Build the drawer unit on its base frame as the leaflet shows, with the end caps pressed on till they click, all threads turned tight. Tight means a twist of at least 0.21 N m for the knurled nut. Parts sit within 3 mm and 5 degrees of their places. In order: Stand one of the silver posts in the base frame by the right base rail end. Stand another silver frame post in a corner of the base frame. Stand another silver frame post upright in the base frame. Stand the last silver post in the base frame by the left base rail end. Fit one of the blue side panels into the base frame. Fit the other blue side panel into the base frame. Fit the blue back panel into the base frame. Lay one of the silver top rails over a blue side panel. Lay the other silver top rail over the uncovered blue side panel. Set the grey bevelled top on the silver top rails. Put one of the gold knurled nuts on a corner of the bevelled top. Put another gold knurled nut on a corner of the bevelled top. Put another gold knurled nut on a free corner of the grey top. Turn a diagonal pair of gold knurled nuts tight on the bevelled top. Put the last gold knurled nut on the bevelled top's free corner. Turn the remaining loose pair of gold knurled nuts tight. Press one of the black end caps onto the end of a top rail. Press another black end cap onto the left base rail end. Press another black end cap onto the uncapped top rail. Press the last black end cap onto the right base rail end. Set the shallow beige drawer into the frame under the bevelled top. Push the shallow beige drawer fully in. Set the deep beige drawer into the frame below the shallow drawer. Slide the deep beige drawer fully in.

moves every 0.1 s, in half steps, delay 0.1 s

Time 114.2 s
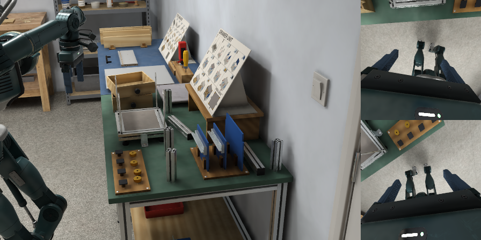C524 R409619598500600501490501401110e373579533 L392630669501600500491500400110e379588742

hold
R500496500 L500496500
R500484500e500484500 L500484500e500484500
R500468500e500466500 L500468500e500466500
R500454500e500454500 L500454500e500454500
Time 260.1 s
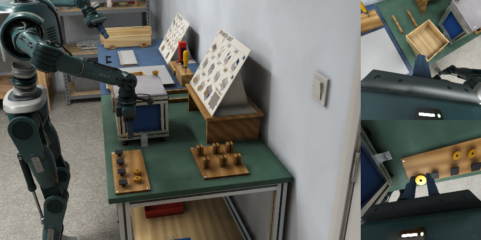C524 R451675619501600501525501403027e394589579 L405625796556577469451501413000e301582829

R486432555500412500500
R485432554502412501500
R484432556502412501500
R485432557500412500500e518476513
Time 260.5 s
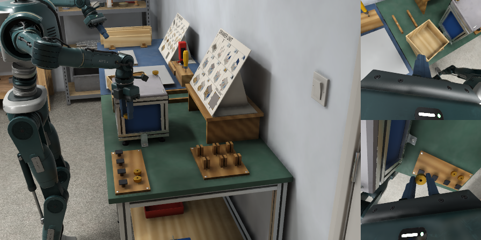C524 R448660630501600501578500437027e394586579 L405625796556577469451501413000e301582829

R486432555500412500500
R485432554499412502500
R484434556502414501500
R484434556502414501500
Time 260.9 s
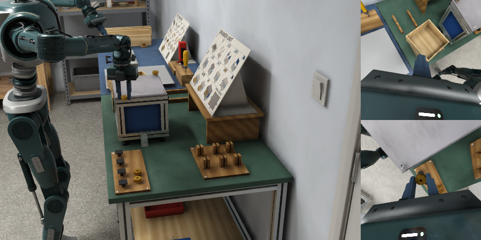C524 R444646642501600501600499496027e398582582 L405625796556577469451501413000e301582829

R485436557500412500500e526468523
R483444560500410500500
R482458567500412500500
R480476573500412500500
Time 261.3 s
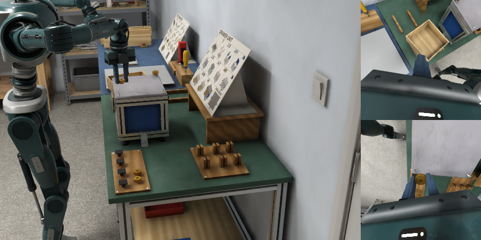C524 R441634654501600501583498556027e404576587 L405625796556577469451501413000e301582829

R480492577500412500500
R478506580502412501500e546486555
R477512585502412501500e548488563
R476514587500412500500e549494569
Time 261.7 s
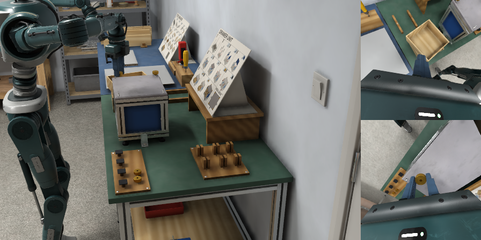C524 R436633671500600501534499594027e413573597 L405625796556577469451501413000e301582829

R476514587500412500500e547500572
R476516584502412501500e541502573
R477514585502412501500e537504576
R477514585503412499500e533506582
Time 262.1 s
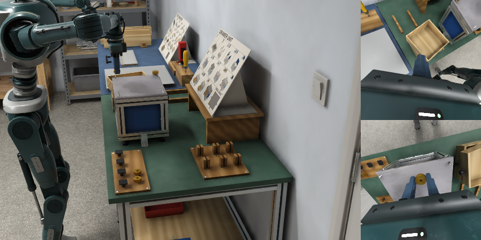C524 R431636689500600501471499596027e423572612 L405625796556577469451501413000e301582829

R478512580501418498500e528506576
R480512570500428500500e522508570
R485518554500444500500e515510555
R491530532502464501500
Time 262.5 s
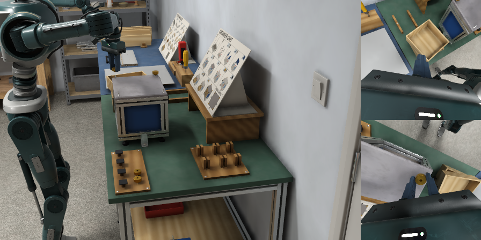C524 R427638705500600501425499566027e429574628 L405625796556577469451501413000e301582829

R496528514502482501500
R500514504
hold
R500500500
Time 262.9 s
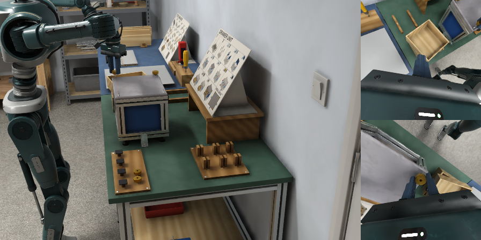C524 R426643708500600502417499556027e430576633 L405625796556577469451501413000e301582829

hold
R500502500
R500506500
R500508500
R500510500
R500510500
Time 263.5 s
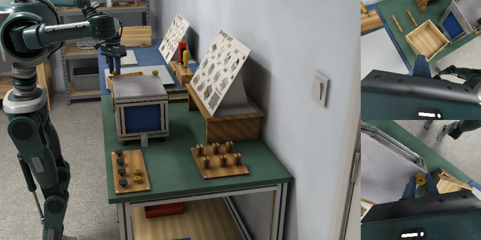C524 R426644708500600502417499556027e430577633 L405625796556577469451501413000e301582829

R500510500
R500508500
R500510500
R500508500
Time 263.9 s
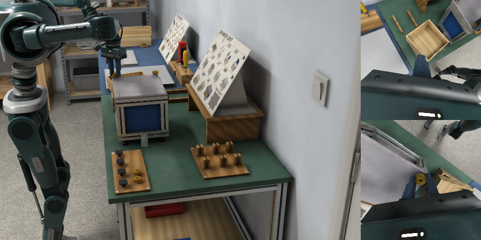C524 R426646708500600502417499556027e431578633 L405625796556577469451501413000e301582829

R500500500
hold
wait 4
R500500500500508500500
R499500502500550500500
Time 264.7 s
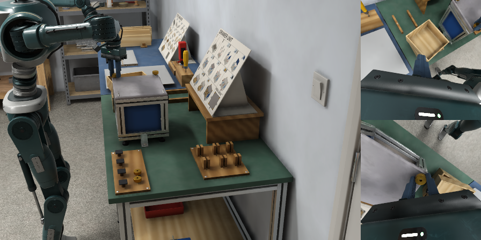C524 R426646708500600502417499556027e431579633 L405625796556577469451501413000e301582829

R499500502500594500500
R499500502500618500500e499490502
R500500500500624500500
R500500500500626500500
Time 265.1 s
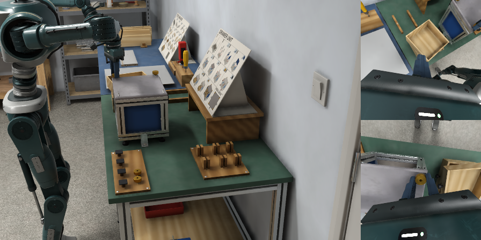C524 R426646708500600502459498591027e431578633 L405625796556577469451501413000e301582829

R500500500500620500500e499494502
R500500500500592500500
R500500500500562500500
R500500500500544500500
